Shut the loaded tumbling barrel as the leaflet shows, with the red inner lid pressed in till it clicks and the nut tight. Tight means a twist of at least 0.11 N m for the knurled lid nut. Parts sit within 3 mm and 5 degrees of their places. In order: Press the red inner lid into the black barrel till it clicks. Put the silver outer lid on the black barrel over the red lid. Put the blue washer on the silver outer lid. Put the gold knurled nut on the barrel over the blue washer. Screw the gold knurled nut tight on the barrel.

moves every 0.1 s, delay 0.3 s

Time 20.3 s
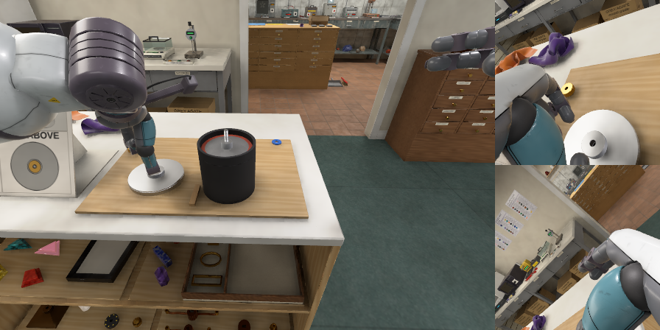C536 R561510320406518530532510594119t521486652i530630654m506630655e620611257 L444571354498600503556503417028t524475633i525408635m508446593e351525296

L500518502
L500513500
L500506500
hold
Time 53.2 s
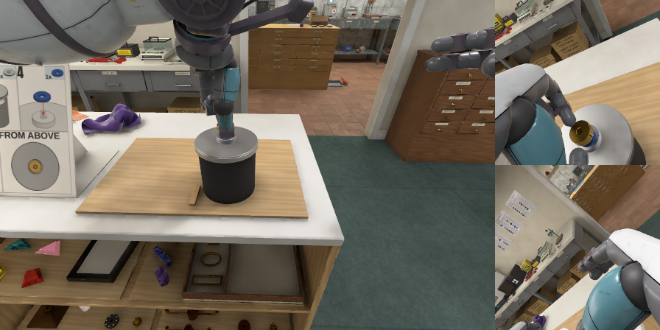C536 R561510320406518530532510594119t521486652i530630654m506630655e620611257 L487547347500600500527500404019t524470634i525415635m509446592e379505317

L511504497
L509504494i499495503
L505504491
L501504489i499498502
L496505489i500501502
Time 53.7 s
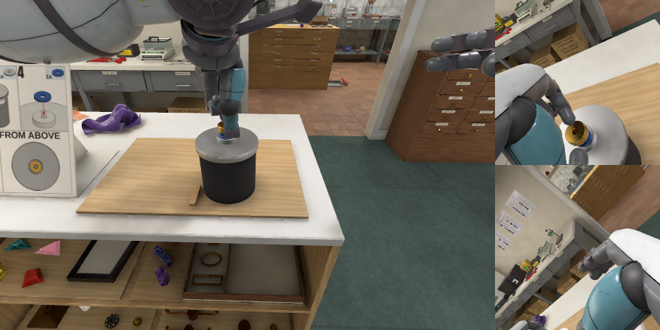C536 R561510320406518530532510594119t521486652i530630654m506630655e620611257 L489547346500600501527500404021t524470634i525412635m509446592e382505319

L491505491i500503501
L488504495i500504501
L487504499i500503501
L488504504i500502501
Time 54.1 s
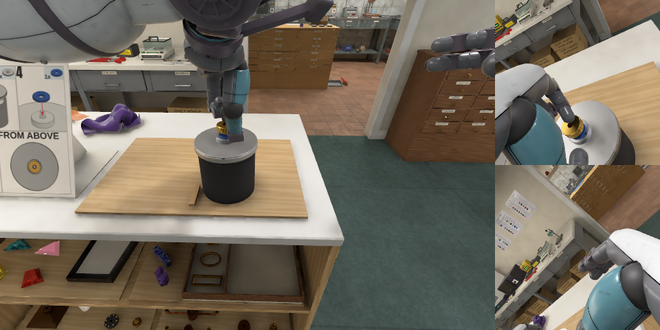C536 R561511320406518530532510594119t521486652i530630654m506630655e620611257 L490547343500600501527501404023t524470634i525408636m509446592e382504319

L491504508i499501501
L495503511i499499501
L499503512
L503503511i499496501
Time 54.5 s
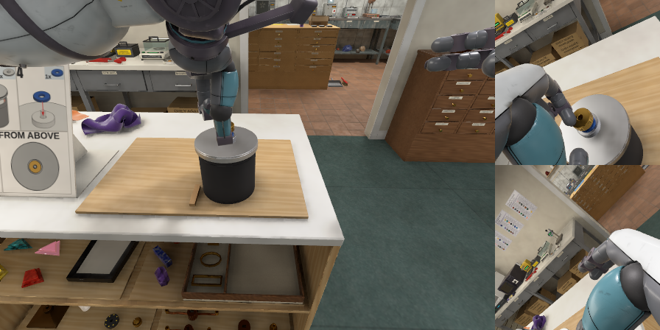C536 R561510320406518530532510594119t521486652i530630654m506630655e620611257 L486547342500600501527501404019t524470634i526415636m509446592e378505317

L507504509
L510504506i499495501
L512503502
L511503497
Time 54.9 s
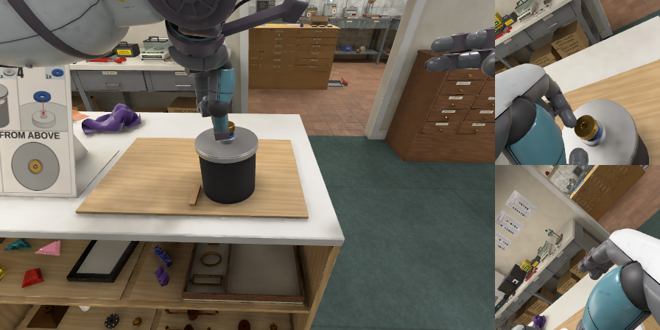C536 R561510320406518530532510594119t521486652i530630654m506630655e620611257 L485547346500600500527500404018t524470634i526417635m509446592e378506317

L509504493i499496502
L505504490
L501504489i499499502
L496504489
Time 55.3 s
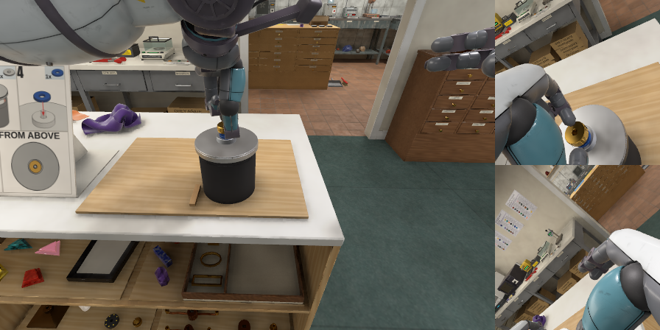C536 R561510320406518530532510594119t521486652i530630654m506630655e620611257 L489547347500600500527500404020t524470634i525413635m509446592e382506319

L491504491i499501502
L488504495
L487504499i499500502
L489504504
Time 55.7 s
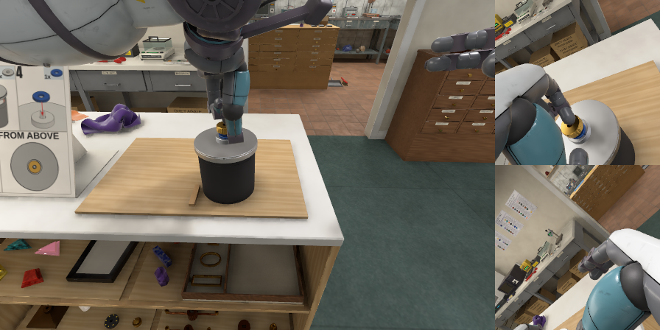C536 R561511320406518530532510594119t521486652i530630654m506630655e620611257 L490547343500600501527501404021t524470634i525412635m509446592e382505319

L491504508
L495504511
L498503512
L503504511i499496502
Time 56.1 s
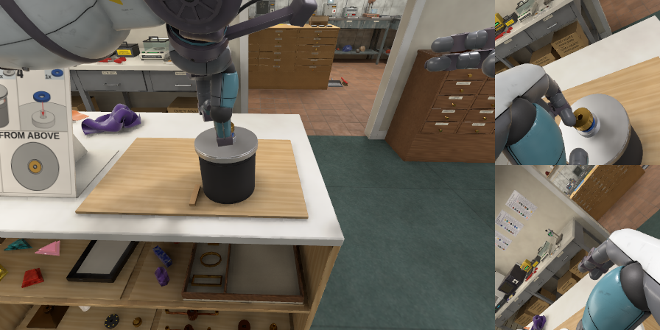C536 R561510320406518530532510594119t521486652i530630654m506630655e620611257 L486547342500600501527501404019t524470634i525415635m509446592e379506317

L507504510i499495502
L511504506
L512504502i499494502
L511504497
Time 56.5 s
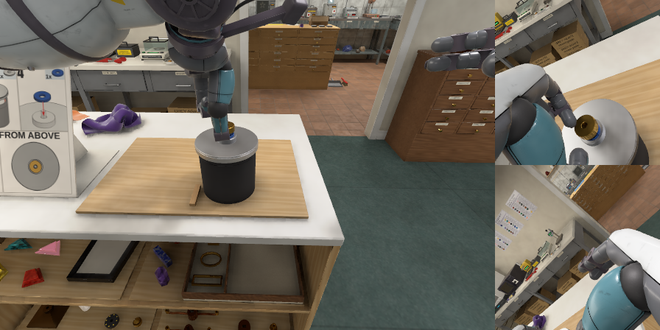C536 R561510320406518530532510594119t521486652i530630654m506630655e620611257 L485547346500600500527500404018t524470634i526416635m509446592e378508317

L509504493i499495502
L505504490
L501504489
L496504489i499500502
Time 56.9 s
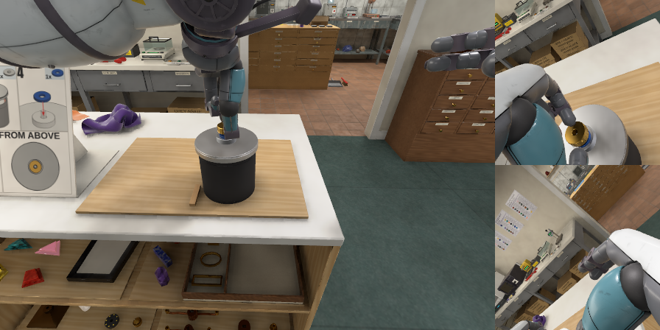C536 R561510320406518530532510594119t521486652i530630654m506630655e620611257 L489548347500600500527500404020t524470634i525413635m509446592e382507319

L491504491i499502501
L488504495
L487503499i499501501
L489503504
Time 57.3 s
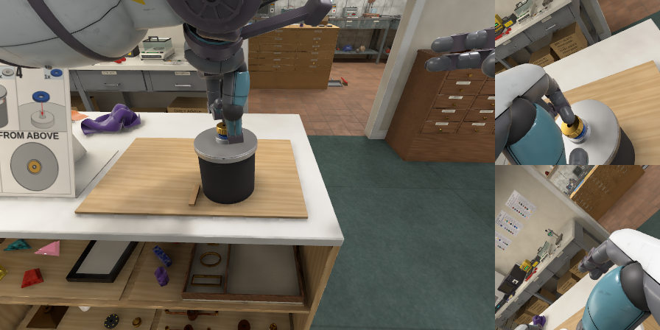C536 R561511320406518530532510594119t521486652i530630654m506630655e620611257 L490547343500600501527501404022t524470634i525410635m509446592e383506320

L491504508i499500501
L495504511
L498503512
L503503512
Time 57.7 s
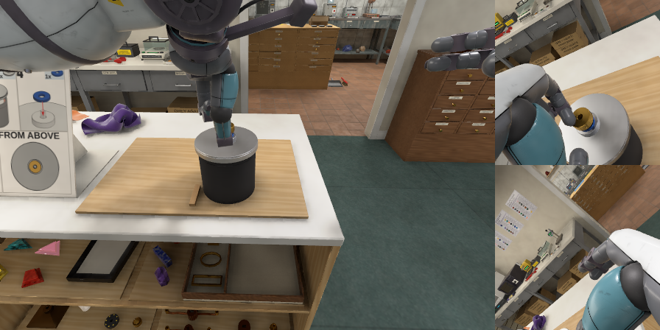C536 R561510320406518530532510594119t521486652i530630654m506630655e620611257 L486548342500600501527500404019t524470634i525414635m509446592e379507318

L507504510i499496502
hold
L503503503i499495503
Li498495503
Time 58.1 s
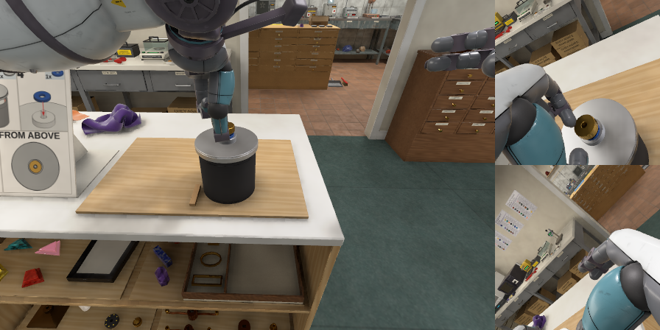C536 R561510320406518530532510594119t521486652i530630654m506630655e620611257 L485548346500600500527500404018t524470634i526416634m509446592e378509318

hold
L500504501i498494502
L503504501
L507504501
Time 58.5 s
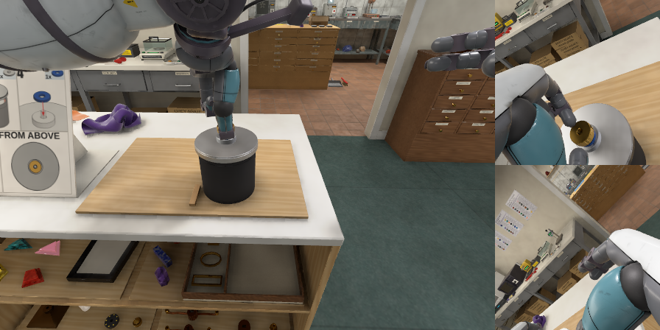C536 R561510320406518530532510594119t521486652i530630654m506630655e620611257 L486548347500600500527500404019t524470634i525416635m509446592e380509319

L510504499
L510504495
L507504491i499496502
L503505489
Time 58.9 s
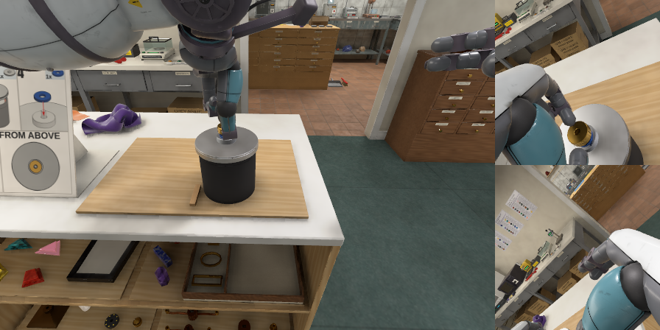C536 R561510320406518530532510594119t521486652i530630654m506630655e620611257 L488548347500600500527500404020t524470634i525413635m509446592e381508319

L498505489i499500502
L493504490i499502502
L489504493i499502502
L487504497i499501502
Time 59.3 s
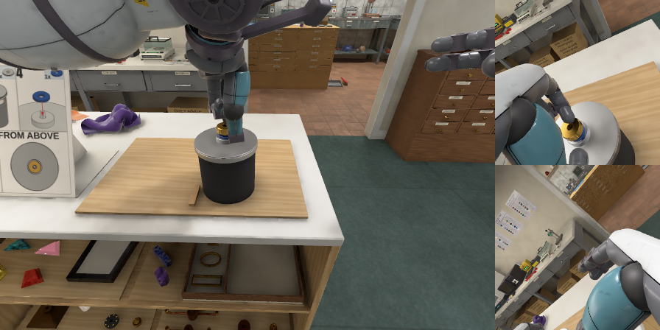C536 R561511320406518530532510594119t521486652i530630654m506630655e620611257 L490548344500600501527501404022t524470634i525409635m509446592e383507320

L488504502
L489504506i499500501
L493504509
L496503512
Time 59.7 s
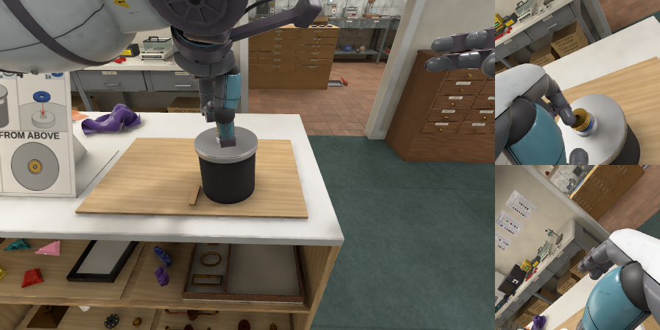C536 R561510320406518530532510594119t521486652i530630654m506630655e620611257 L487548342500600501527501404020t524470634i525413636m509446592e380508319

L501503512i499497502
L505504511i499496502
L509504507
L512504503i499495502
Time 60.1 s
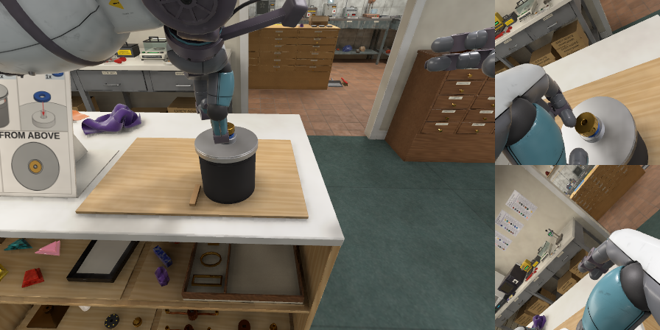C536 R561510320406518530532510594119t521486652i530630654m506630655e620611257 L485548345500600500527500404019t524470634i525416635m509446592e378509318

L512504499
L510504495i499496502
L507504492
L505504489
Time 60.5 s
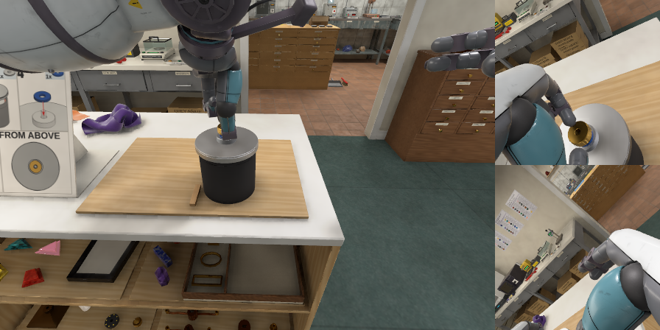C536 R561510320406518530532510594119t521486652i530630654m506630655e620611257 L488548347500600500527500404020t524470634i525414635m509446592e381509319

L501505488i500502501
L496505489i500506500
L491505491i501510499
L489504495i501511499
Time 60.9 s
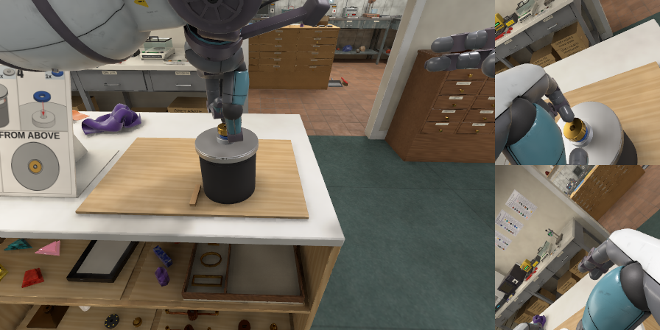C536 R561510320406518530532510594119t521486652i530630654m506630655e620611257 L490547344500600501528501404024t524470634i524405637m509446592e383508320

L489503501i501508499
L490503505
L493503509
L497503511
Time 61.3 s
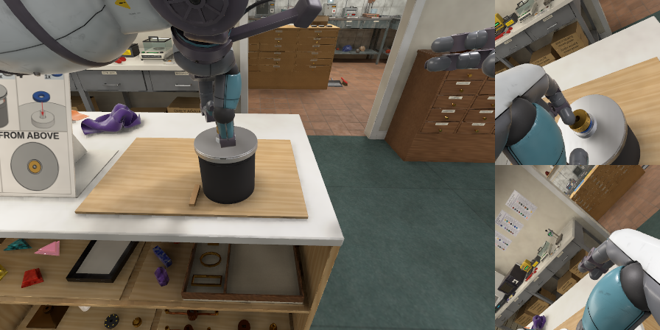C536 R561510320406518530532510594119t521486652i530630654m506630655e620611257 L487548342500600501527501404020t524470634i525414635m509446592e381509319

L500502510i499498501
L500502506i499496502
Li499495502
Li499494502
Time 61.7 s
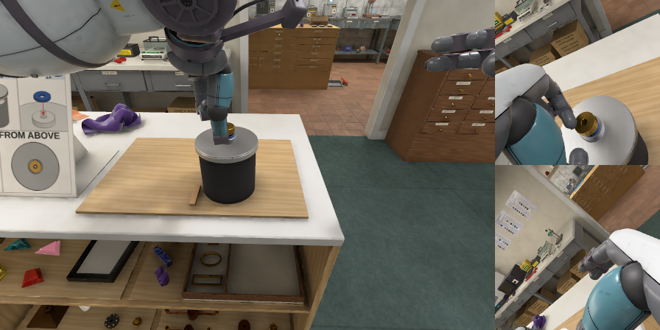C536 R561510320406518530532510594119t521486652i530630654m506630655e620611257 L485548345500600500527500404017t524470634i526420634m509446592e378510318

L500502501i498493503
L500502502i498493503
L502500505t500501500i498492503e503495500
L504498508i498491502m500500501e505491500
L506500510i498492502e504490500
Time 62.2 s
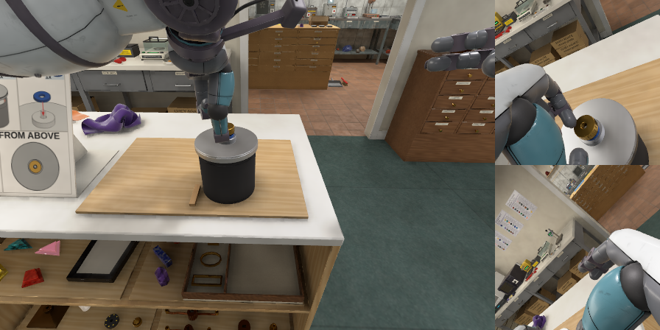C536 R561510320406518530532510594119t521486652i530630654m506630655e620611257 L485548346500600500527500404018t524470634i526417634m509446592e378511318

L507504510i500499500e505490500
L504508506i501504499
L501510502t500498500i500500499
L500509500t500494500i500501499
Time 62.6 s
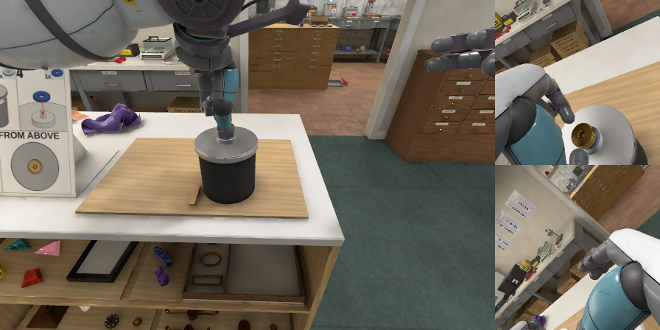C536 R561511320406518530532510594119t521486652i530630654m506630655e620611257 L486548348500600499527499404023t524470634i524408637m509446593e379508318

Lt500491500i501504500
Lt500492500i501509500
Lt500505499i501510500
Lt500504498i500501499
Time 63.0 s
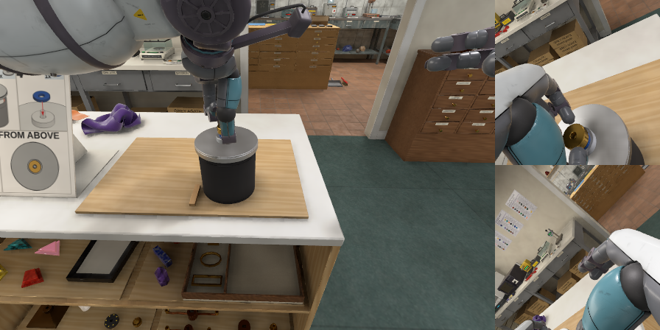C536 R561510320406518530532510594119t521486652i530630654m506630655e620611257 L487551349500600499527499404019t524467634i525410635m509446593e380508318

L499501502t501497497i501503497m500500497
Lt501489496i501508495m500501496
Lt501485495i502513495m500501496
Lm500500496
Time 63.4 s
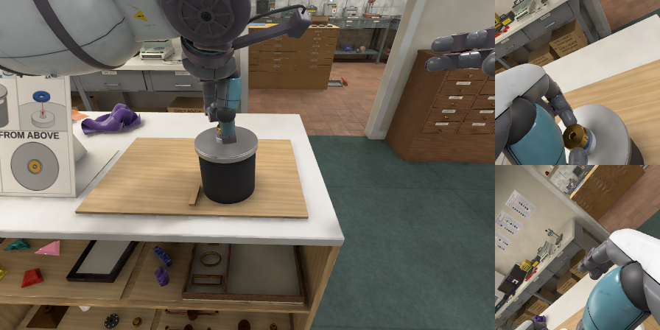C536 R561510320406518530532510594119t521486652i530630654m506630655e620611257 L487551350500600500527500404017t524469633i526418635m509446593e380508318

Lt501486496i502513496m500500496
Lm500500496
Lt501486495i502513495m500500496
Lm500500496
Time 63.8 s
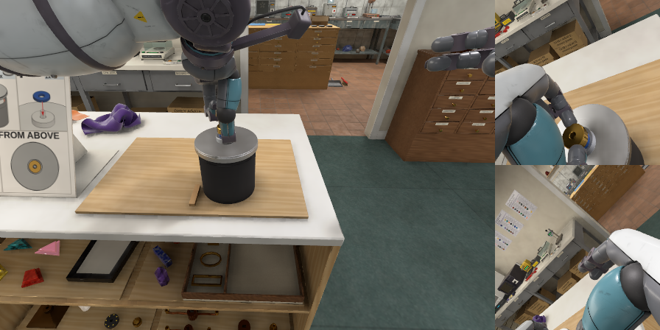C536 R561510320406518530532510594119t521486652i530630654m506630655e620611257 L487552350500600500527500404013t524466632i526420634m509446587e380508318

L500501501500504500500
L500500501500511500500m500499497
L499500501500517500500
L499500501500520500500
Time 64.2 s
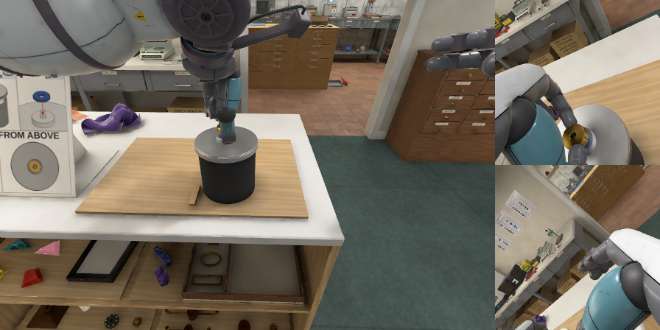C536 R561510320406518530532510594119t521486652i530630654m506630655e620611257 L487551350500600500527500404012t524466633i526420635m509446582e380508318

L499500501500521500500m500499499
L500500500500521499500
L500500500500521499500
L500500500500521499500
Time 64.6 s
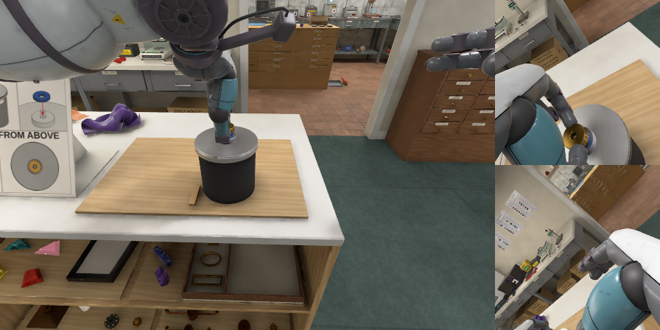C536 R561510320406518530532510594119t521486652i530630654m506630655e620611257 L487551350499600500504500400013t525466633i526420635m509445580e375510316

L500500500500518500500
L500500500499513500500
L500500500499509500500
L500500500500507499500
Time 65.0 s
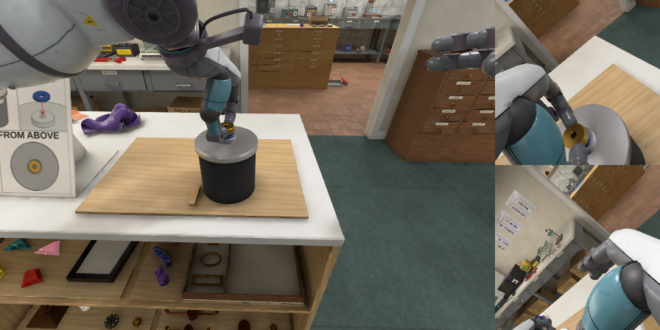C536 R561510320406518530532510594119t521486652i530630654m506630655e620611257 L487551350499600500476500403013t526465633i526420635m509444579e368515311

L500500500500507499500
L500500500500498500500
hold
hold
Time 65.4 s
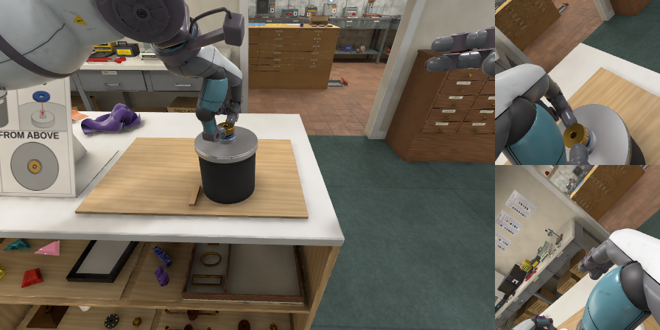C536 R561510320406518530532510594119t521486652i530630654m506630655e620611257 L487552350499600500465500406013t526465633i526419635m509444579e365517310

hold
hold
Lt499493497i501507497
L500501500t499500500i500501500
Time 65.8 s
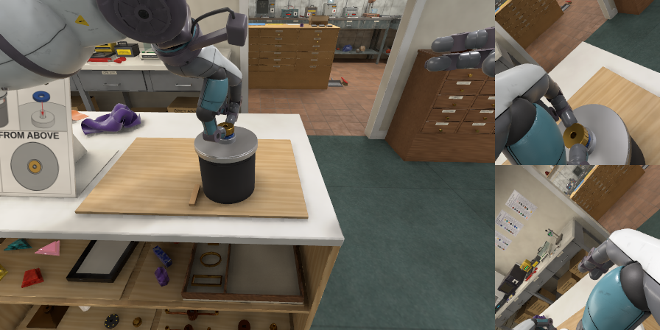C536 R561510320406518530532510594119t521486652i530630654m506630655e620611257 L487551350499600500468500405013t526465633i526420635m509444579e365517310

Lt500501500i500499500
L500500500
L500494500t500501500
L499486500
L498478498500498499500t500504501i500497500
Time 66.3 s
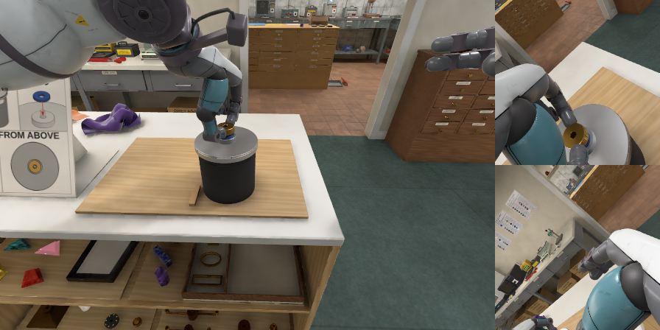C536 R561510320406518530532510594119t521486652i530630654m506630655e620611257 L487552350499600500468500405015t526466633i526418635m509444579e366517310

L496476495500495497500t499507500i499492500m500501505
L494480492500490494500t498509502i498490501m500500507
L491486490501485492500t497508505i498491505m500500507e490494490
L489489489501483490500m500500507
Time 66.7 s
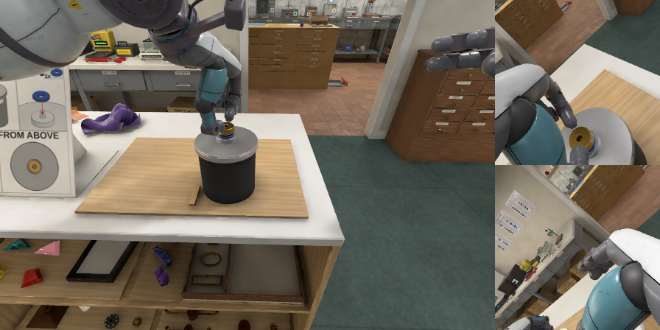C536 R561510320406518530532510594119t521486652i530630654m506630655e620611257 L487547350500600500469500405017t526468634i526417635m509444579e366515310

L488488488501483490500t499502502m500501506
L488489487501483490500t499501500m500501505
L489489487501482490500
L489490487501482490500t501500500
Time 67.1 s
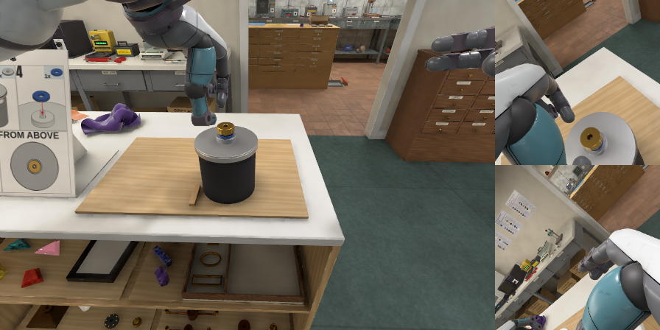C536 R561510320406518530532510594119t521486652i530630654m506630655e620611257 L484540346510599502487504401033t523478638i524405640m509445588e362513306

L489490487500483490500t501500500
L489489487500483490500
L490489487501483490500e494493492
L490490487501483490500
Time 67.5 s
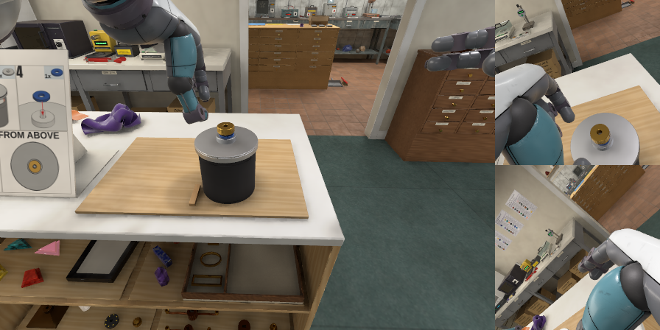C536 R561510320406518530532510594119t521486652i530630654m506630655e620611257 L480535341524597508512505401034t523479638i523405640m509446593e358513302

L490490487501483491500
L491492489500485492500
L493493492500489494500
L496497496500494497500
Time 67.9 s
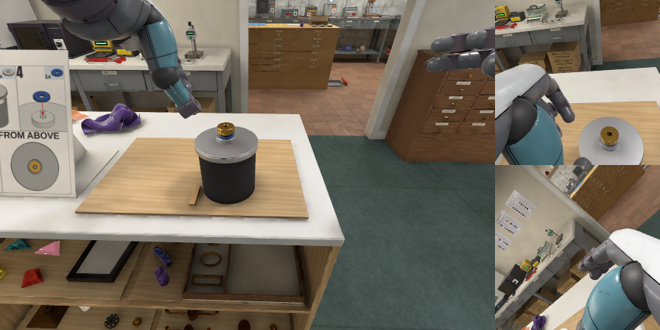C536 R561511320406518530532510594119t521486652i530630654m506630655e620611257 L476531337535592517536503407033t524479638i523405640m509446593e355511298

L499499498
hold
hold
hold
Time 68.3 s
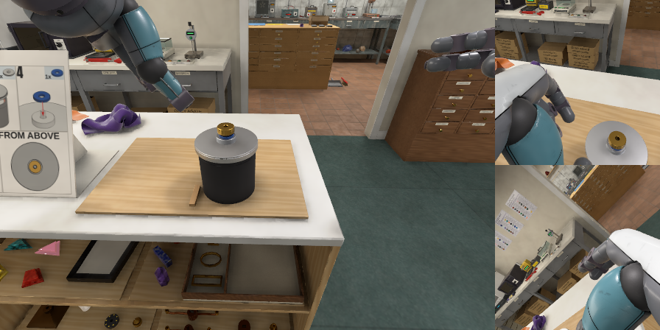C536 R561511320406518530532510594119t521486652i530630654m506630655e620611257 L473528333540588524551500414033t524479638i523405640m509446593e355510297

hold
hold
hold
hold
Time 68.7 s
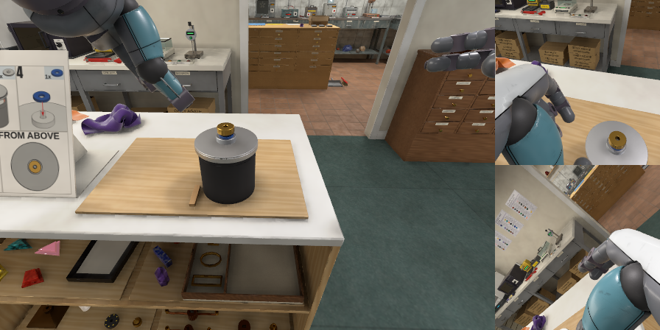C536 R561511320406518530532510594119t521486652i530630654m506630655e620611257 L473528333540588524551500414033t524479638i523405640m509446593e355510297

hold
hold
hold
hold
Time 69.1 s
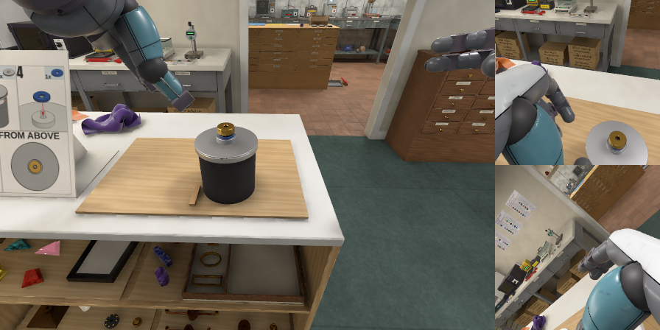C536 R561511320406518530532510594119t521486652i530630654m506630655e620611257 L473528333540589524551500414033t524479638i523405640m509446593e355510297

hold
hold
hold
hold
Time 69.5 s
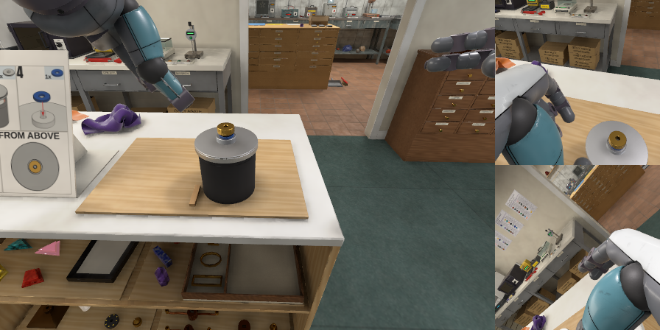C536 R561511320406518530532510594119t521486652i530630654m506630655e620611257 L473528333540589524551500414033t524479638i523405640m509446593e355510297

done
